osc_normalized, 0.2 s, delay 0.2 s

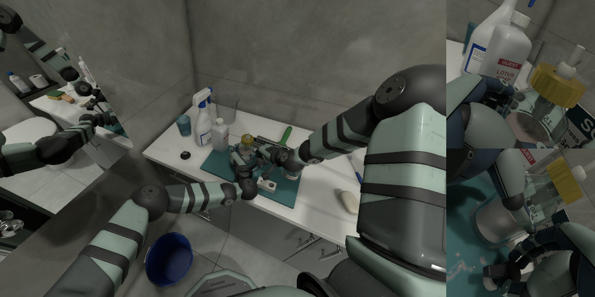R 521 -265 50, 22 -4 -97, 96 21 20, 21, tips 13 24 104, 20 56 104, 5 57 104, -8 34 52. L 563 -205 82, 68 -69 -25, -71 -70 0, 60, tips 15 -5 105, 18 -77 105, 4 -77 105, -10 -76 102. Base. Head -12 48. Camera 131 -19 607, 65 -14 -75, -21 -98 0

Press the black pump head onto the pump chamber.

[-0.027, -0.009, 0.102, 0.000, 0.000, 0.000, 0.87, 0.000, 0.000, 0.000, 0.000, 0.000, 0.000, 0.000, 0.000, 0.000, 0.000, 0.000, -0.010, 0.000, 0.000, 0.000, 0.000, 0.000, 0.000, -0.13, 0.000, 0.000, 0.000, 0.000, 0.000, 0.000, 0.000, 0.000, 0.000, 0.000, 0.000, 0.000, 0.000, 0.000, 0.000, 0.000, 0.000]
